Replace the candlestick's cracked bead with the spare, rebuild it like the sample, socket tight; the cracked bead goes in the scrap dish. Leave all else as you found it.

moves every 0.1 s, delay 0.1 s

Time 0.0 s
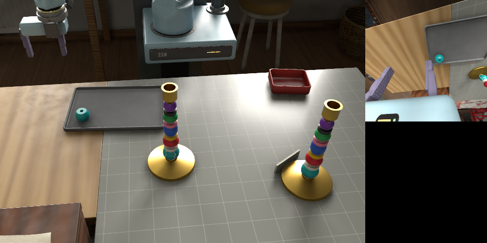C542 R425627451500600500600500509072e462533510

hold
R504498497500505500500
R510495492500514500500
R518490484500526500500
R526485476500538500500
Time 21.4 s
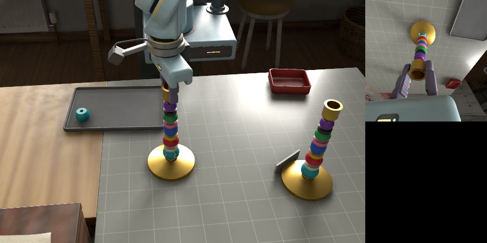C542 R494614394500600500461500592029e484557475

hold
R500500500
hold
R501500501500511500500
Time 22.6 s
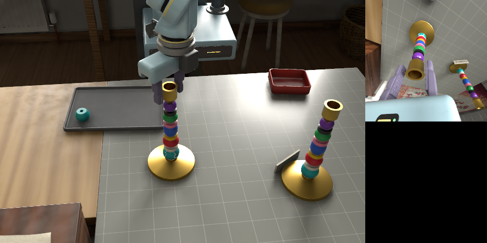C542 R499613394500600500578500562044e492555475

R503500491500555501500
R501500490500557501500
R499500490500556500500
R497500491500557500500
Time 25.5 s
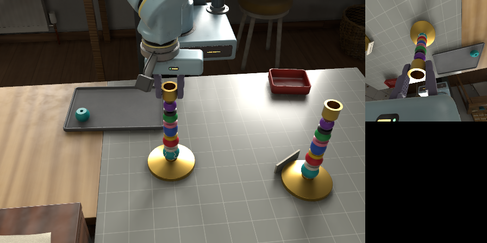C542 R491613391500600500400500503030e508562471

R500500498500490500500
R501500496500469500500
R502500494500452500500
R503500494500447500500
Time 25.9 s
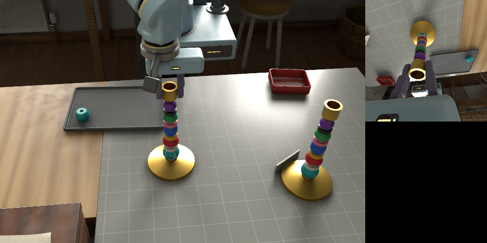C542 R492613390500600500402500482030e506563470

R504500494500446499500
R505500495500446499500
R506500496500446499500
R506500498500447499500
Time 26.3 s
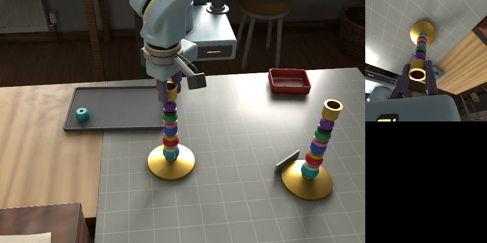C542 R493613388500600500446500416030e502565469

R506500499500446500500
R506500500500446500500
R506500501500446500500
R506500503499446500500
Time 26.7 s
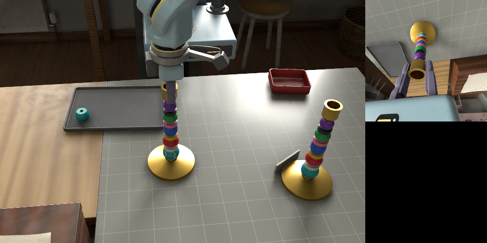C542 R496613387500600500524500403030e500565469

R505500504499445500500
R504500505500446500500
R503500505500445500500
R501500506500445500500
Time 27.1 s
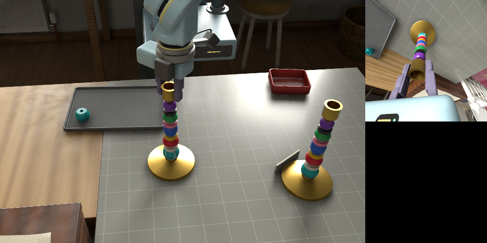C542 R498613389500600500587500451030e498561471

R500500506499446500500
R499500506499446500500
R498500506500445500500
R496500505500446500500
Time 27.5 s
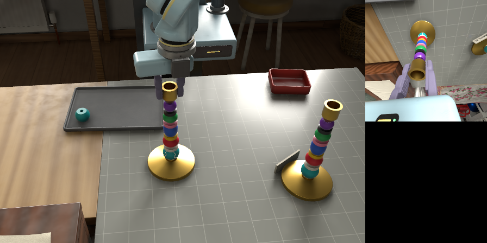C542 R499613392500600500595500530030e494557473

R495500504499448500500
R495500503499449500500
R494500502500448500500
R494500501500448500500
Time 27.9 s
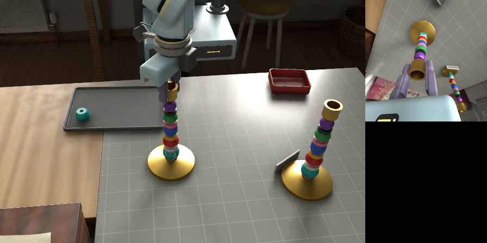C542 R497613394500600500545500589030e489555475

R494500499499448500500
R494500498499451500500
R496499498500467500500
R499499499500487500500
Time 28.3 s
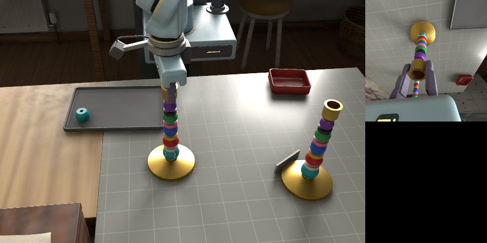C542 R494613394500600500471500596030e485556475

hold
hold
R501500500499500500514
hold
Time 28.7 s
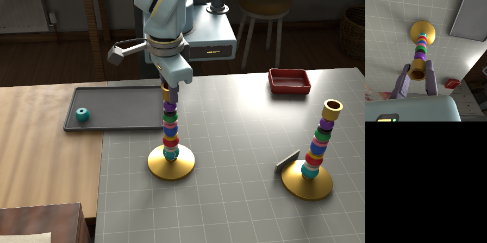C542 R493613394500600500460500592030e484556475

hold
R500500499
R501500500500508500500
R503500503500527500500
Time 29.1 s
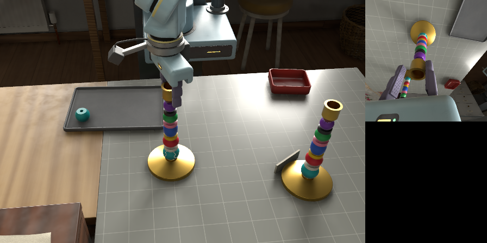C542 R494613394500600500459500591044e484556475

R506499505500544500500
R508499503500549500500e508497502
R509500499500550499500
R508501496500553499500
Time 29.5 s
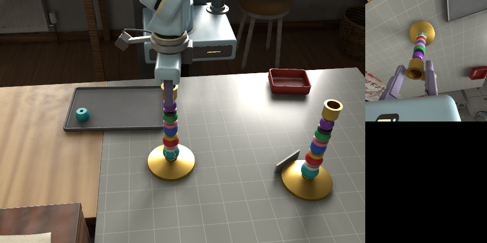C542 R496613396500600499514501599044e487554476

R508500496501554500500
R506501494501554500500
R505501492500554500500
R504500491500554500500
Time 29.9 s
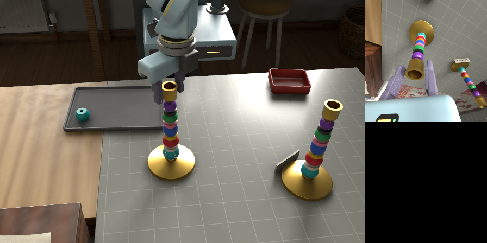C542 R499613394500600500581500559044e492556475

R502500492501553500500
R500500491501554500500
R498500491500554500500
R497501492500553500500
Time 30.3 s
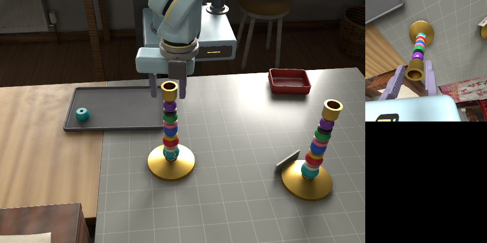C542 R500613390500600500598500481044e497560471

R494500493500554500500
R493500494500554500500
R492500495500554500500
R491501497500553500500
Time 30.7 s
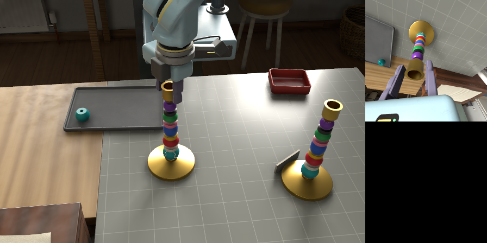C542 R498613387500600499553500415044e500565468

R491500498500553500500
R491499501500554499500
R491501502500554499500
R491500504500555500500
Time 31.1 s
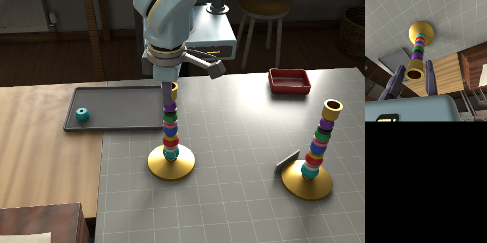C542 R494613386500600500476500403044e501567467

R493500506501554500500
R495500508500554500500
R495500507500549500500
R498499505500531500500
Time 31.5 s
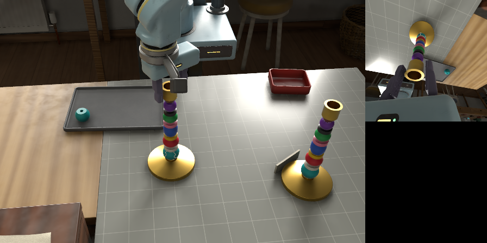C542 R491613388500600500413500451044e504565469

R499500502500511500500
hold
hold
R502501500500500500493
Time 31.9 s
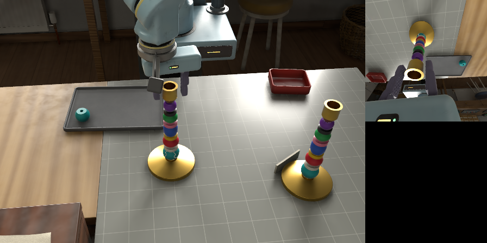C542 R490613390500600500403500477044e505563470

R504501500500500500460
R504500500500500500460
hold
hold
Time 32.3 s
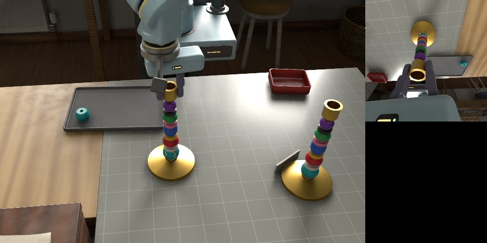C542 R492613390500600500403500477029e506563470

R500500499500496500500
R501500497500477500500
R502500495500457500500
R503500494500447500500
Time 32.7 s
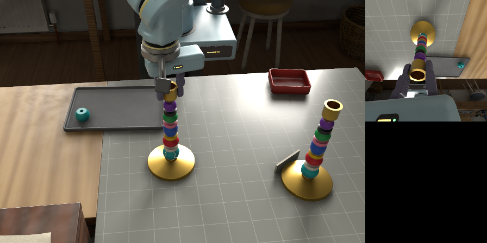C542 R492613389500600500407500464029e505564470

R504500495500446500500
R505500496500445500500
R506500497500446500500
R506500498500447500500
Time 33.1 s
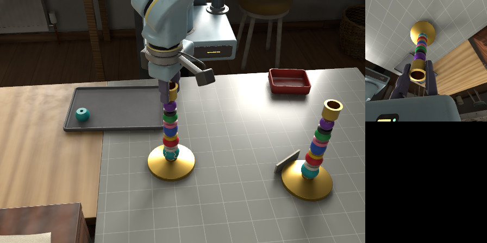C542 R494613387500600500462500407029e502565469

R506500500500445500500
R506500501500446500500
R506500502500445500500
R505500503499445500500
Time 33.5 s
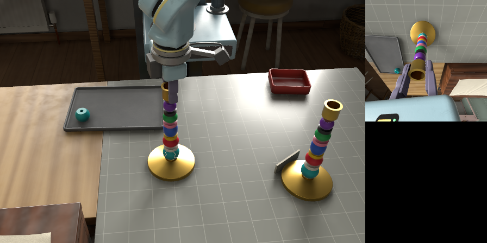C542 R497613388500600500541500409029e500564469

R504500505499444500500
R503500505499443500500
R502500505500444500500
R500500506499445499500
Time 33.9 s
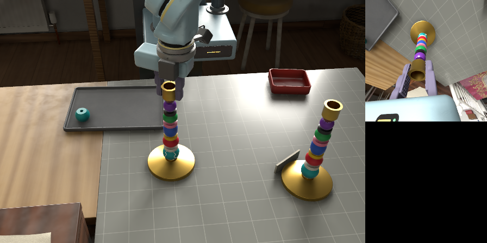C542 R499613390500600500595500469029e498561471

R499500506499445499500
R498500505499446500500
R497500504500446500500e484495505
R496500504499446499500e483495504
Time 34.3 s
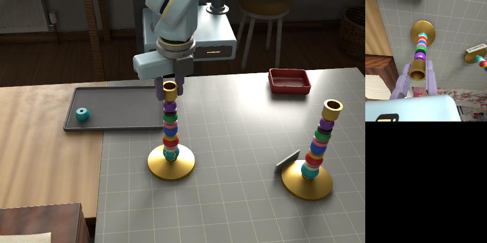C542 R498613393500600500587500549029e494557474

R495500503499446499500
R495500502499447499500
R495499500500449499500
R495499500500450499500
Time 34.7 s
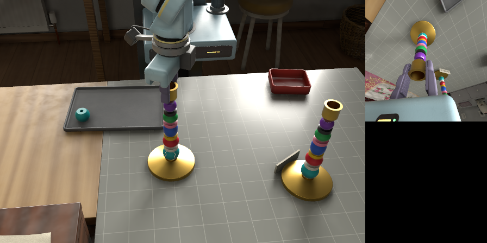C542 R496613394500600500526500597029e487556475

R495499499500450499500
R495499498500450499500
R496498497500460499500
R498497498500480499500
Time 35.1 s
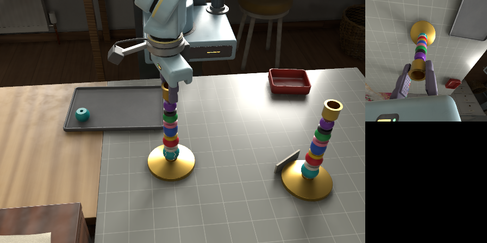C542 R493613394500600500452500588029e483557475

R500497500500494500500
hold
hold
R499491500500509500500
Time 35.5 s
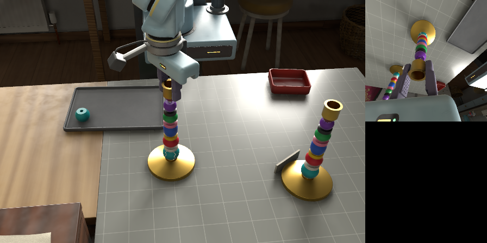C542 R493612394500600500437500578029e482558474

R498483501500518500500
R490483509499525500500
R480490517500532500500
R471501525500539500500e491474524
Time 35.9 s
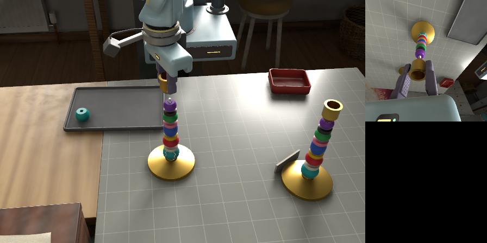C542 R491607395500600500457500590029e483555476

R466514529500544500500e491473527
R466525530500546500500
R469535527500547500500
R473542526501547500500
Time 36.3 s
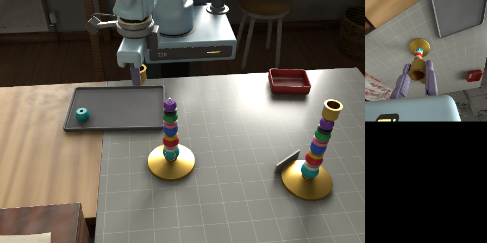C542 R477612407500600500519500598029e479544487

R473544527501549500500
R471546528500551500500
R471546527500550501500
R473548526500547501500
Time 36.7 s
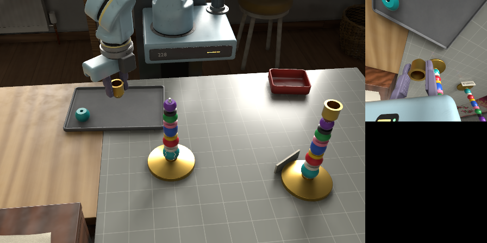C542 R465632419501600500580499560029e476542490

R480550520500537500500
R487546513500524500500
R493536506500512500500
R498523502
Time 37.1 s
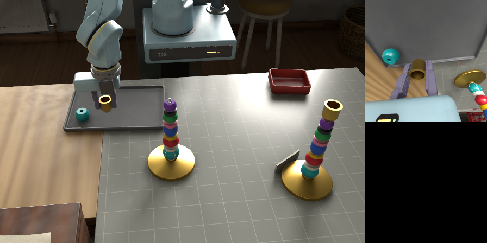C542 R456653428500600500600500508029e474547485

R500512500
R501505499500500500513
hold
hold
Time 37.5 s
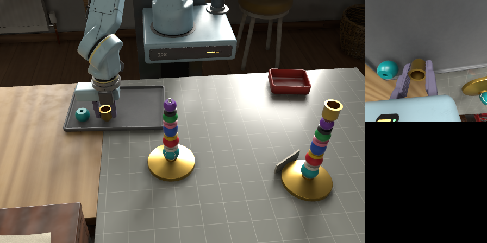C542 R456659428500600500600500504029e473550483

R500500500
hold
hold
R503491500
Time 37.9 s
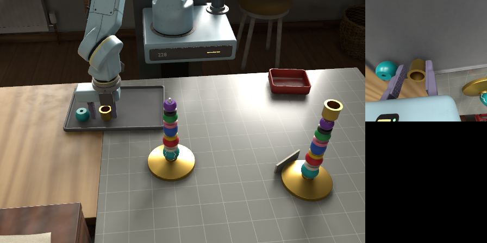C542 R456660428500600500600500504042e473550482

R506479500501501500500
R508463496503511500500
R510454491506523500495
R515460486509536498500
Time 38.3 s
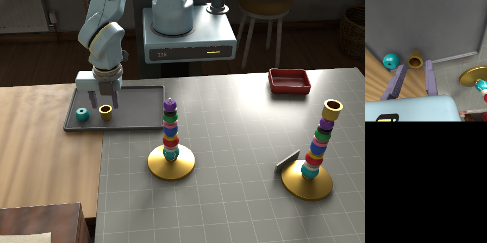C542 R458648427501600503600499493042e477546485

R520470481512546496500
R522477479512550494500
R523479479511550492500
R523479478509550490500
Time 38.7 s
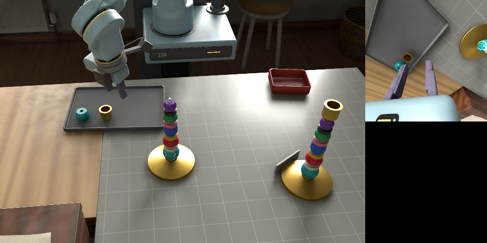C542 R467635419514598514572499431037e484548482

R524480476507550488500
R524479475504551487500
R522479474502551487500
R522478473499551487500
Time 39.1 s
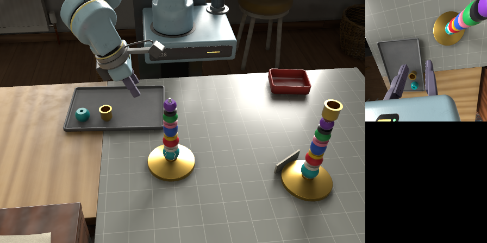C542 R477626408538592502504500400037e486551479

R521478473496550487500
R519478474494549488500
R516480475493546490500
R511485481494535494500
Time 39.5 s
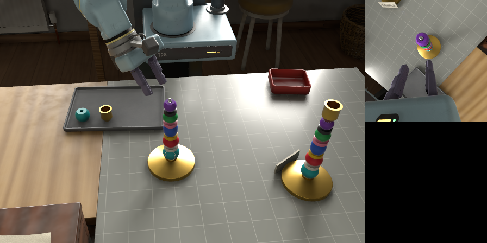C542 R486616397543583465436500423037e494546484

R506491488495523497500
R502496494497512498500
hold
hold
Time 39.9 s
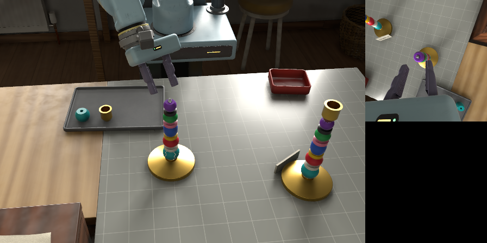C542 R489612392534579448416501446037e502542488

hold
hold
hold
R504509495500501501500
R508516491
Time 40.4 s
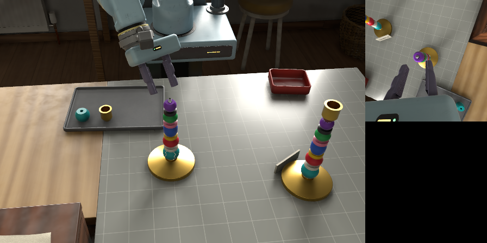C542 R489613392534579448416500446037e502542488

R509517490
R506512493
R505508496
R504504499
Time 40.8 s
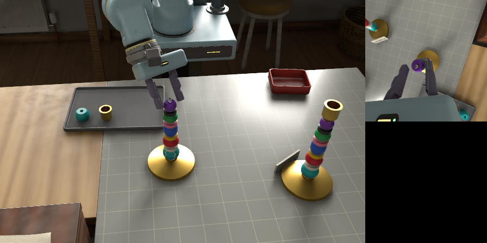C542 R492619388533579448415500447037e504546484

hold
R500500500
R500500500500500500463
hold
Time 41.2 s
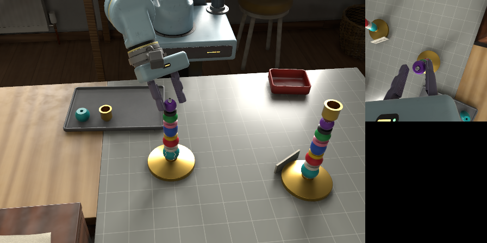C542 R493620388533579448415500447037e504546484

R500500500
hold
hold
hold
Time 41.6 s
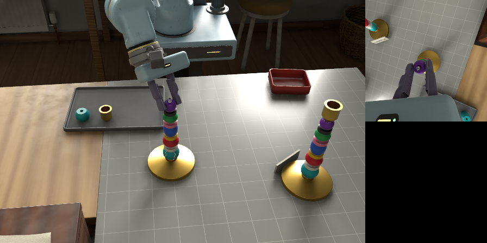C542 R493620388533579448416500446025e504546484

hold
hold
R499492499
R499483499
R500478500
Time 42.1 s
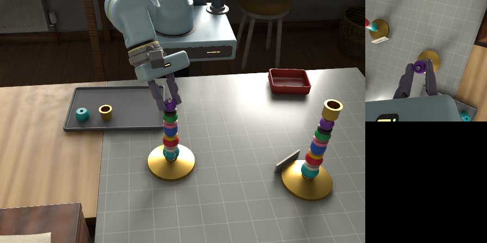C542 R493619388533579448416500446024e504546484

R500480500
R500488500
hold
hold
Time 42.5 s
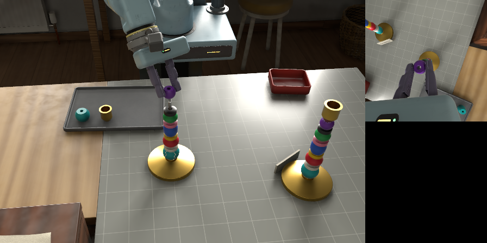C542 R493611388533579448415500447024e504544486

hold
R494500508499498500500
R487501519499497500500
R478506533500495500500
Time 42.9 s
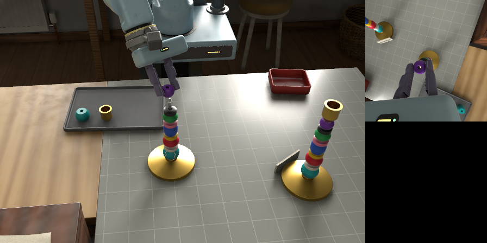C542 R491611391533579448416499445024e504543487

R472515544501493500500
R468525548501492500500
R469532547500492500500
R470536546500492500500
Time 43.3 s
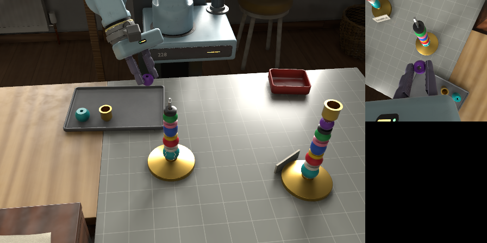C542 R479619409538579452422499437024e495537494

R470536546501492500500e477502499
R470537545501492500500
R470538545501492500500
R470537545500492500500
